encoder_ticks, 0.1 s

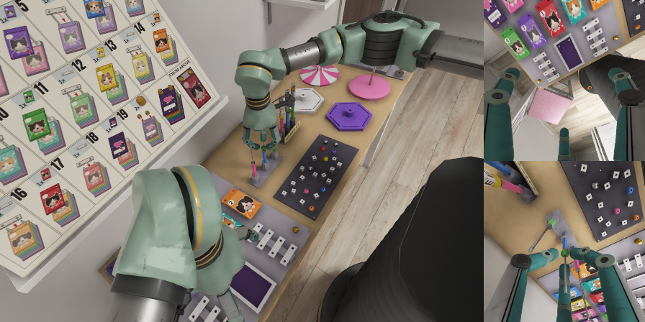R joints 87 16 -90 68 -127 107 79, 598 -88 129, 0 0 -100, -50 87 0, 22, tips 0 -19 147, 16 9 147, -16 9 147. L joints 109 56 -96 118 -114 114 -65, 421 270 257, 0 0 -100, 0 -100 0, 142, tips 0 82 147, 71 -41 147, -71 -41 147. Torso joints 343. Camera 282 303 699, 45 -42 -79, -79 -59 -14
3033,2232,1027,2825,603,3262,2942,22,0,-19,147,16,9,147,-16,9,147,3283,2680,957,3390,748,3350,1303,142,0,82,147,71,-41,147,-71,-41,147,343

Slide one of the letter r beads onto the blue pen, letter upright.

3101,2236,1025,2832,629,3319,2922,22,0,-19,147,17,10,147,-15,9,147,3283,2680,958,3391,748,3350,1303,142,0,82,147,71,-41,147,-71,-41,147,343
